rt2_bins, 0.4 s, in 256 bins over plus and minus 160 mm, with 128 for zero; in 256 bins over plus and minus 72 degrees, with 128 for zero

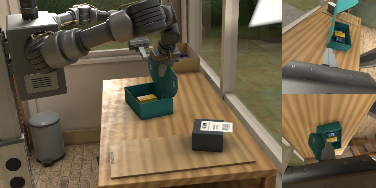R 523 -170 227, -1 44 -90, -100 -2 0, 0. L 596 242 183, 1 -82 -57, -100 -1 0, 0. Base. Camera 6 -1458 697, 29 88 -37, 94 -33 -6

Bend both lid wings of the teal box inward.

0 174 107 102 166 130 128 255 132 105 128 128 131 128 255 128 128 128
